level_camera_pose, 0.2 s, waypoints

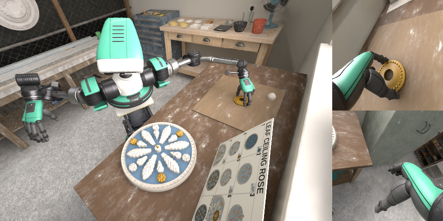R -566 465 437, 1 100 2, 10 2 -99, 96, tips 15 -12 123, 21 106 124, 4 107 126, -12 107 121, -28 104 102. L 428 663 764, 0 100 -2, -17 2 99, 92, tips 15 6 124, 24 -101 126, 6 -100 125, -10 -40 66, -21 -39 59. Base. Camera 1486, -7 68 73, 99 10 0
R358616359501600502510502401096t500500500i500500500m500500500r500500500l500500500 L607666441500600498483502599092t500500500i500500500m500500500r500500500l500500500 B500500500

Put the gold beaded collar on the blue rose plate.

Rl500499500 L607666441500600498483502599078t500496501i500499499m500503500l499500500
